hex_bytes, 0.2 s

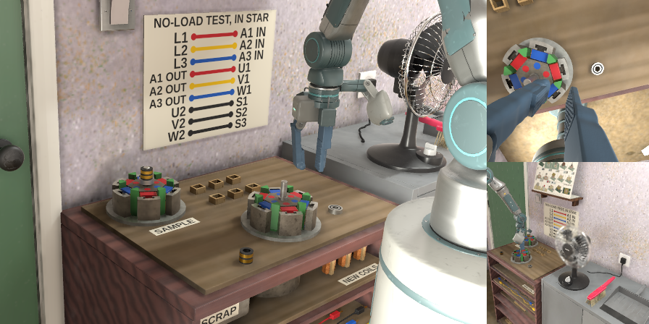R 186 457 1290, 1 100 1, 98 -2 20, 29. Camera 604, 2 34 94, 100 -6 0

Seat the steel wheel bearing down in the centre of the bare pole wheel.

8C89819167CA8028538DD
